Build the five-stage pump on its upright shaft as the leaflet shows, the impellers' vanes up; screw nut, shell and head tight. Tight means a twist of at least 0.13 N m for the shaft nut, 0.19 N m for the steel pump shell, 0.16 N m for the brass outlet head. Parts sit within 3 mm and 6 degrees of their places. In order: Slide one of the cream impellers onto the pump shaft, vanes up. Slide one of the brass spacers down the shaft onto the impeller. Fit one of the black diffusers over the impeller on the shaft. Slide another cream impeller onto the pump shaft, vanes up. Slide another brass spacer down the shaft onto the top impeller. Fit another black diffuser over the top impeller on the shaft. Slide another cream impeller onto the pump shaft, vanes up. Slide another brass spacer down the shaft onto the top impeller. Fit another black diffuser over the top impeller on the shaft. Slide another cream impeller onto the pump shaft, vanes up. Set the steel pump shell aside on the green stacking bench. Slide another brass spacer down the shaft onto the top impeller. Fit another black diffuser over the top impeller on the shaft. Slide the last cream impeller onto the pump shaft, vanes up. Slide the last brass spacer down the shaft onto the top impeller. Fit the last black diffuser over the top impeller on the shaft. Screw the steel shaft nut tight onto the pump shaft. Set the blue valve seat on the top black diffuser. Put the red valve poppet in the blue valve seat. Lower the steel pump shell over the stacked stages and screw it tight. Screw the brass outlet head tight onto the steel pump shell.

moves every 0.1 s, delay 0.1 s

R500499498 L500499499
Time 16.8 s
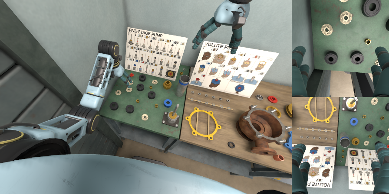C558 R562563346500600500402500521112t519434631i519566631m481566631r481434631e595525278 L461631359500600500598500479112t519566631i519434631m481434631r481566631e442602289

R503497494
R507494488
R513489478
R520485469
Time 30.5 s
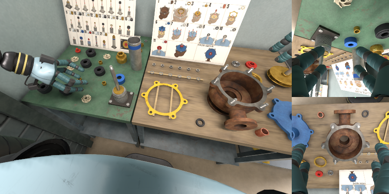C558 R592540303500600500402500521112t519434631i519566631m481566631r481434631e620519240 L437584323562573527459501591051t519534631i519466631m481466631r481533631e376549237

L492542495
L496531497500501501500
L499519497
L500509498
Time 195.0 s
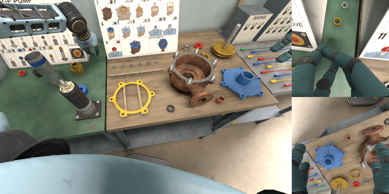C558 R592539302500600500402500521112t519434631i519566631m481566631r481434631e620519240 L433595383489589545597500525000t518479624i519469640m481490640r481510639e398525296

L497500498
hold
hold
L500499499t500493495i500509499
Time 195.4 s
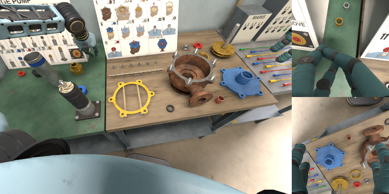C558 R592539302500600500402500521112t519434631i519566631m481566631r481434631e620519240 L431595382488589545596499526000t518479624i519469640m481490640r481510639e397526295

hold
Lt500493496
hold
Lt500494495
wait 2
L499500503502501501500i500509500
L498501509504501502500e502505504
L497503516507501502500e502510506
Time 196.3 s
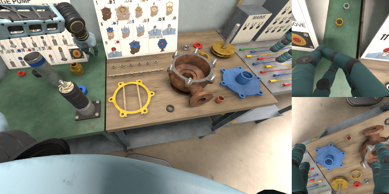C558 R592539302500600500402500521112t519434631i519566631m481566631r481434631e620519240 L431595383488588546597500526000t518478624i519469639m481490640r481510639e397526296

L496504521510500502500e501515507
L495505523511500503500e502514507
L495505522511500503500i500509499e502515507
L496503519510500503500e502513506
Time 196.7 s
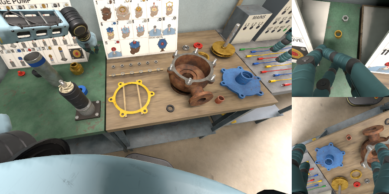C558 R592539302500600500402500521112t519434631i519566631m481566631r481434631e620519240 L430596389486584553597500526000t518478624i519468640m481490640r481510639e398529297

L497502514508500502500e501511504
L498501508i500509499
hold
Lt500494496
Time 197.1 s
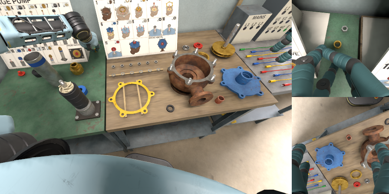C558 R592539302500600500402500521112t519434631i519566631m481566631r481434631e620519240 L429597395484578560597500526000t518478624i519469639m481490640r481510639e398533299

hold
hold
L498500503502500500500t500495495
L497501509504500501500i500510500e502506503
L495502516508500502500e503513506
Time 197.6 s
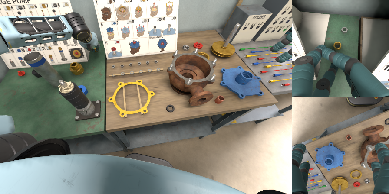C558 R592539302500600500402500521112t519434631i519566631m481566631r481434631e620519240 L428597396484577562597500525000t518478624i519468639m481490640r481510639e398533299

L493504522511500503500t500495495e504516507
L492505527513500503500e506517508
L491505529514500503500e507520509
L491505528514500503500e507521508
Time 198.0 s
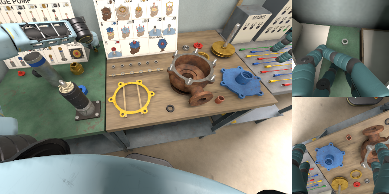C558 R592539302500600500402500521112t519434631i519566631m481566631r481434631e620519240 L426599404481569570597500526000t518479623i519469639m481490640r481510639e399538301

L492507525513500503500i500509499e508523509
L494511517510500503500t500494496e506522507
L497515510e506519504
L498515504e504516502
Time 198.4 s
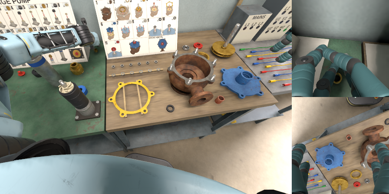C558 R592539302500600500402500521112t519434631i519566631m481566631r481434631e620519240 L424601412479559578597500526000t518479624i519469639m481490640r481510639e402544304

L499513500e502513501
L501508496499500499500e499509498
L502504491498500499500t500495495i500509500e497507498
L504501485495500498500e493504494
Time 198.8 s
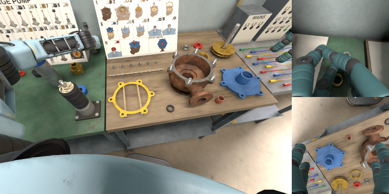C558 R592539302500600500402500521112t519434631i519566631m481566631r481434631e620519240 L424606412479559578597500526000t518478624i519469639m481490640r481510639e402549304

L505499480492500498500
L507498476490501497500
L508498474488500497500
L508499472487500497500t500494495
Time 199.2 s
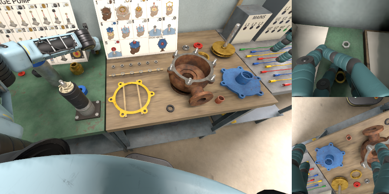C558 R592539302500600500402500521112t519434631i519566631m481566631r481434631e620519240 L425606406481566573597500526000t518479623i519469640m481490640r481510639e399549302

L508499471487500497500
L508499471487500496500
L508499471487500496500
L508499470486500496500t500494496i500509499
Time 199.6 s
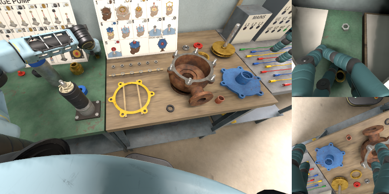C558 R592539302500600500402500521112t519434631i519566631m481566631r481434631e620519240 L428606397483575564597500526000t518479623i519469640m481490640r481510639e396548299

L507500470486500497500
L506499470486500497500
L506500470486500497500
Re500500500 L505500470487500496500t500495495e496494496
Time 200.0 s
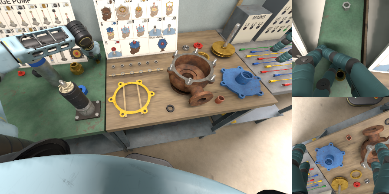C558 R592539302500600500402500521112t519434631i519566631m481566631r481434631e620519240 L430606387486584552597500526000t518478624i519469639m481490640r481510639e394547297

L505500470487500496500
L504500470487500496500i500510500
L504500470487500497500
L504500470489500498500
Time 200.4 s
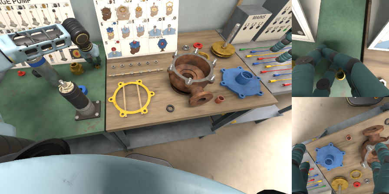C558 R592539302500600500402500521112t519434631i519566631m481566631r481434631e620519240 L432607376490592538597500526000t518478623i519469639m481490640r481510639e392545295

L505500469493500498500
L505500469496500499500i500509499
L504499469
L504499472
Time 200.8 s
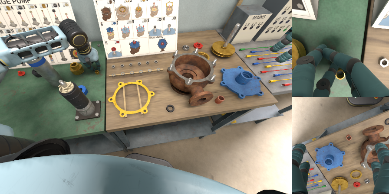C558 R592539302500600500402500521112t519434631i519566631m481566631r481434631e620519240 L434607366492595531597500525000t518479623i519469639m481490640r481510639e389545292

L503500476
L503500481t500494496
L502499486i500509499
L501493492
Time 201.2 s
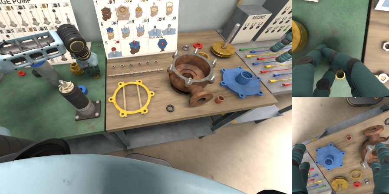C558 R592539302500600500402500521112t519434631i519566631m481566631r481434631e620519240 L435607359492595530597500525000t518478624i519469639m481490640r481510639e386546288

L500486498
L499481503
L498479509500501500500t500495495i500510500
L496483517500502500500
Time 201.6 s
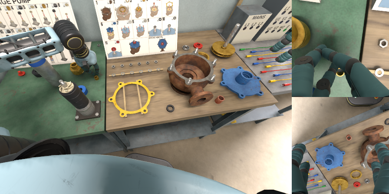C558 R592539302500600500402500521112t519434631i519566631m481566631r481434631e620519240 L435603358492595530597500525000t518478624i519468639m481490640r481510639e386545287

L495489525500503500500
L494493535500504500500i500510500e513494517
L492496542500504500500
L491496548501505500500
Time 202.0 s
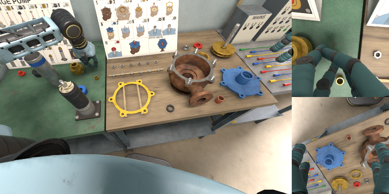C558 R592539302500600500402500521112t519434631i519566631m481566631r481434631e620519240 L433599367494595530598500522000t518478623i519469639m481490640r481510639e388544290

L491497550503505501500i500509499
L491498550510504502500
L492499549516502503500
L492500548521500503500t500494496i500509499
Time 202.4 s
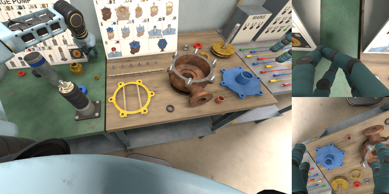C558 R592539302500600500402500521112t519434631i519566631m481566631r481434631e620519240 L430598384494594534599500517000t518478623i519469639m481490640r481510639e395543298

L492501546522500504500
L492502542521500504500e509503507
L494502537519500503500
L495501528515500503500
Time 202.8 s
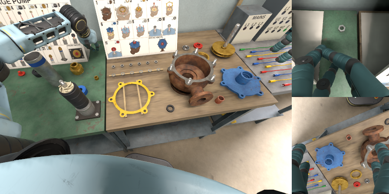C558 R592539302500600500402500521112t519434631i519566631m481566631r481434631e620519240 L428599398491585552599500517000t518478624i519468639m481490640r481510639e399545301

L497501520511500502500t500495495i500510500
L498500511507500501500
hold
hold
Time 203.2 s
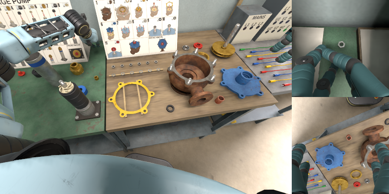C558 R592539302500600500402500521112t519434631i519566631m481566631r481434631e620519240 L427599407489577563598500517000t518478623i519468639m481490640r481510639e401546303

hold
L499501503502500501500
L499502507504500501500
L498503513507500501500
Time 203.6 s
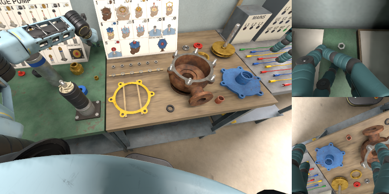C558 R592539302500600500402500521112t519434631i519566631m481566631r481434631e620519240 L426599408489575565599500517000t518478623i519468639m481490640r481510639e401546303

L497503518509500502500t500494496
L496503523511500502500i500509499
L496504526513500502500
L497505525513500502500
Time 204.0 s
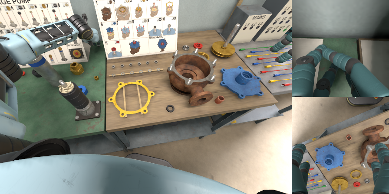C558 R592539302500600500402500521112t519434631i519566631m481566631r481434631e620519240 L426600415487568572599500517000t518478624i519468639m481490640r481510639e403548305

L497505523512500502500t500495496i500510499
L497508517509500502500
L498510512
L499511506
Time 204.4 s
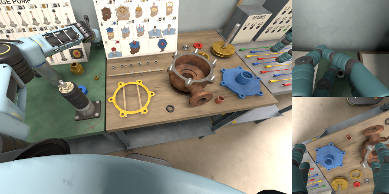C558 R592539302500600500402500521112t519434631i519566631m481566631r481434631e620519240 L424603423486559579598500517000t518478624i519468639m481490640r481510639e408552308

L499510502
L500506496500500500500t500495495i500510500
L501502491498500499500
L502500485496500499500
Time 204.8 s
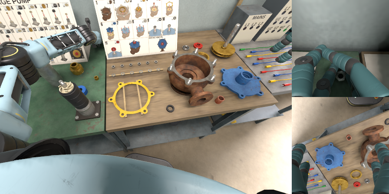C558 R592539302500600500402500521112t519434631i519566631m481566631r481434631e620519240 L424606423486558580599500517000t518478623i519468639m481490640r481510639e410554309

L502499481493500499500i500510500e491492496
L503499477491500498500e490490496
L504498475489500498500
L505498473488500498500
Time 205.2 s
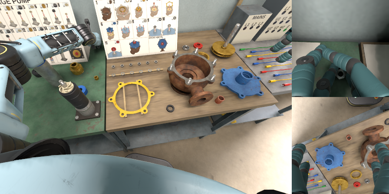C558 R592539302500600500402500521112t519434631i519566631m481566631r481434631e620519240 L425606417487564575599500517000t518478623i519468640m481490640r481510639e406551307

L504499472487500498500
L505499472487501498500
L504500472487501498500i500510499
L505499472487500498500t500494496
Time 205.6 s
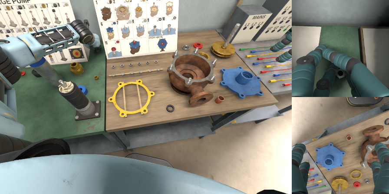C558 R592539302500600500402500521112t519434631i519566631m481566631r481434631e620519240 L427606408489574566599500517000t518478623i519468640m481490640r481510639e402549304

L504499472487500497500
L505499472487500497500
L504500472487500498500
L505500472487500498500t500495496i500510499
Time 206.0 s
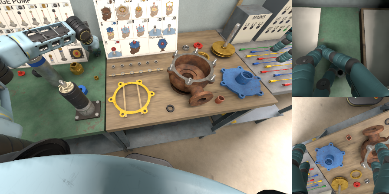C558 R592539302500600500402500521112t519434631i519566631m481566631r481434631e620519240 L428606399491583555599500517000t518478624i519468639m481490640r481510639e399547302

L504500472487500498500
L504500472487500498500e496495498
Re500499500 L505500472488500498500e497494497
L504500473488500498500
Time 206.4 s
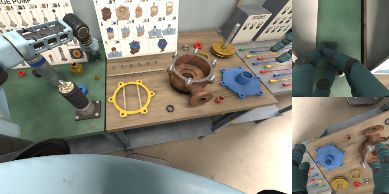C558 R592539302500600500402500521112t519434631i519566631m481566631r481434631e620519240 L430607391492590544599500517000t518478624i519468639m481490640r481510639e397547300

L504500472488500498500t500495495
L504500472
L505500472495500499500i500510500
L504500474
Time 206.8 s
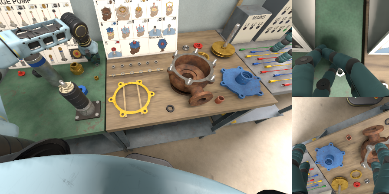C558 R592539302500600500402500521112t519434631i519566631m481566631r481434631e620519240 L431607380494595532599500517000t518478623i519468639m481490640r481510639e395545298

L504500477
L502500482
L502499487
L501496493i500510499
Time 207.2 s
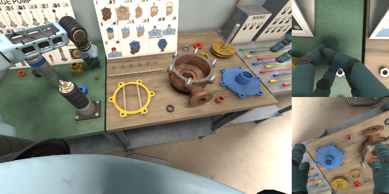C558 R592539302500600500402500521112t519434631i519566631m481566631r481434631e620519240 L432607374494595531599500517000t518478623i519468640m481490640r481510639e392546294

L500491498
L500482500
L500473500t500494496
L500467500
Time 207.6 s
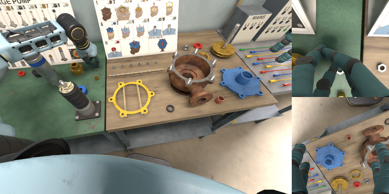C558 R592539302500600500402500521112t519434631i519566631m481566631r481434631e620519240 L433605373495595531599500517000t518478623i519469639m481490640r481510639e391545294

L500464499
L500465499i500510499
L500469499t500495496i500510499
L500480499
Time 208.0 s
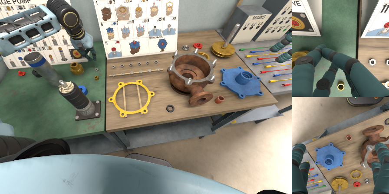C558 R592539302500600500402500521112t519434631i519566631m481566631r481434631e620519240 L432592373495595531599500517000t518478624i519468639m481490640r481510639e391543293

L500491499
Lt500495495i500510500
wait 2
L501500500i500510500
L503500501500501500500 B500500502
L505500502e504496504 B500500505
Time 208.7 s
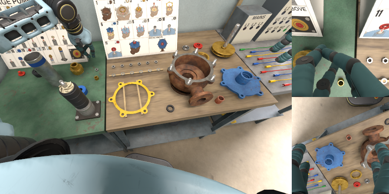C558 R592539302500600500402500521112t519434631i519566631m481566631r481434631e620519240 L433589373495595531599500517000t518478623i519468639m481490640r481510639e391542294

L508499502500502500500i500510499 B500500507
L512499503500502500500 B500500509
L515499505500503500500 B500500511
L518500506500503500500t500495496 B500500514
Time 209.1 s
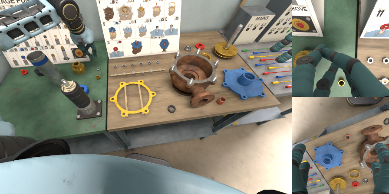C558 R592539302500600500402500521112t519434631i519566631m481566631r481434631e620519240 L434589374495595531599500516000t518478623i519468640m481490640r481510639e392541295

L521500507500504500500 B500500516
L524499507501505500500 B500500517
L526499508501505499500 B500500518
L528499508501505499500 B500500520
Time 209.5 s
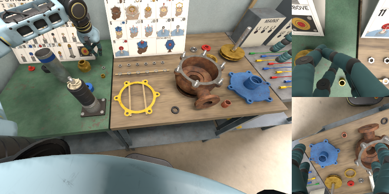C558 R592539302500600500402500521112t519434631i519566631m481566631r481434631e620519241 L441589376496595530599500512000t518478623i519469639m481490640r481510639e396540298

L530499509500505500500 B500500521
L532499509500506500500i500510499 B500500522
L533500508500506500500 B500500523
L534500507501506500500e524497516 B500500524
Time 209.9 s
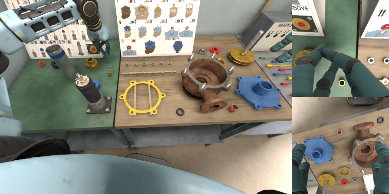C558 R592539302500600500402500521112t519434631i519566631m481566631r481434631e620519240 L452589380498595531600500505000t518478623i519469639m481490640r481510639e403540304

L534499507501506500500t500494497e524496514 B500500524
L535499507501506500500i500510499e526495514 B500500524
L535499506500507499500 B500500523
L535499505500507499500t500495496i500510499 B500500523
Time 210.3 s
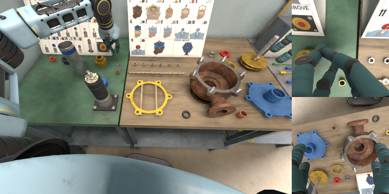C558 R592539302500600500402500521112t519434631i519566631m481566631r481434631e620519240 L463589382500595531600500498000t518477624i519468639m481490640r481510639e411539309

L533499504500506500500t500496495 B500500522
L532499503501506500500i500511500 B500500521
L530499503501505500500 B500500520
L528499502501505500500 B501500519
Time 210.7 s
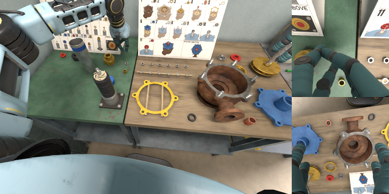C558 R592539302500600500402500521112t519434631i519566631m481566631r481434631e619519241 L473589384502595530600500491000t518477623i519468639m481490640r481510639e418538312

L526499502500505500500 B501500517
L524500502500504499500i500510499 B500500515
L521500501500504499500 B500500513
L518499499 B500500512
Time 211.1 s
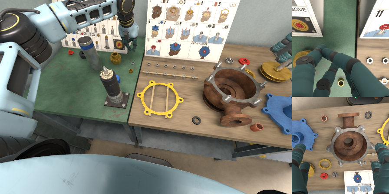C558 R592539302500600500402500521112t519434631i519566631m481566631r481434631e620519240 L484589385504595530599500485000t518478623i519468639m481490640r481510639e426539315

L514499499501503500500 B500500509
L511500499 B500500507
L507499499 B500500505
L504499499
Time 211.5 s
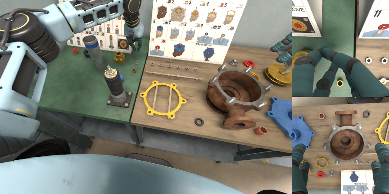C558 R592539302500600500402500521112t519434631i519566631m481566631r481434631e620519240 L489589386506595530598500482000t518478623i519469639m481490640r481510639e430539316

hold
Lt500495496
Li500510499
hold
Lt500494497
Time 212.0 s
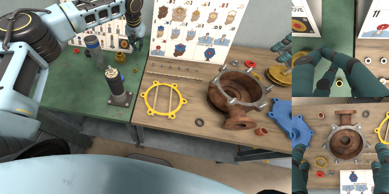C558 R592539302500600500402500521112t519434631i519566631m481566631r481434631e620519240 L491589386506595531598500481000t518478623i519469639m481490640r481510639e431539316

hold
Lt500495496
hold
Li500510500
Lt500496495
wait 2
Lt500496497i500511499m500499500r500501500
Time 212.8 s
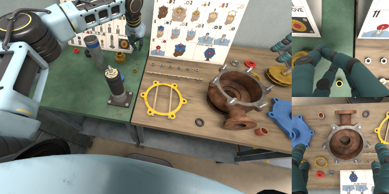C558 R592539302500600500402500521112t519434631i519566631m481566631r481434631e620519240 L491589386506595531598500481000t518478623i519468639m481490640r481510639e431539316

Lt500507505i500501500m500488501r500512501
Lt500531515i500481499m500468500r500532500
Lt500559517i500464494m500453495r500547495
Lt500581504i500461491m500454491r500546491
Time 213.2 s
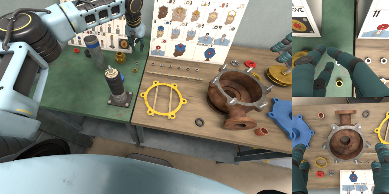C558 R592539302500600500402500521112t519434631i519566631m481566631r481434631e620519240 L491589386506595531598500481016t518494633i519462640m481474641r481526640e431539316

Lt500561496i500473491r500532491
Lt500534492i500488494m500483493
Lt500514495i500497498
hold
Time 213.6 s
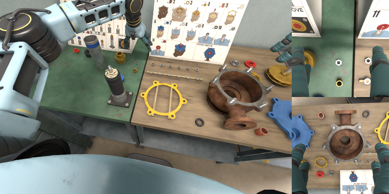C558 R592539302500600500402500521112t519434631i519566631m481566631r481434631e620519240 L491589386506595531598500481112t518563634i519431631m481437633r481563632e431539316

L499497498500501500500t500495498i500510500m500507499r500493499
L498490496498503500500t500488499i500513500m500512500r500489500
L496485493496508501500i500512500m500512500r500489500
L494485489492515502500t500493499i500509500m500511500r500489500
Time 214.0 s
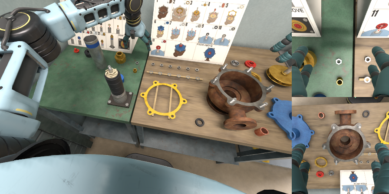C558 R592539302500600500402500521112t519434631i519566631m481566631r481434631e620519240 L490587385506595530598500480102t518559632i519440632m481442631r481558632e431539316

L492490484489523504500t500491500i500510500m500511500r500489500
L490497479485531507500t500490500i500510500m500511500r500489500
L489505475482537510500t500490500i500510500m500511500r500489500
L489512472481541513500t500490500i500510500m500511500r500489500
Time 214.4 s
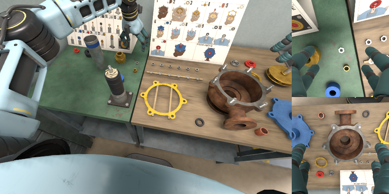C558 R592539302500600500402500521112t519434631i519566631m481566631r481434631e620519240 L488585380507599515589501454081t518548632i519451632m481455631r481546632e431538316

L490517471482543515500t500490500i500511500m500511500r500489500
L491521471483544518500t500489500i500511500m500511500r500489500e521503502
L492524471486543519500t500489499i500511499m500512499r500489499
L493525473489540519500t500488499i500511499m500511499r500488499
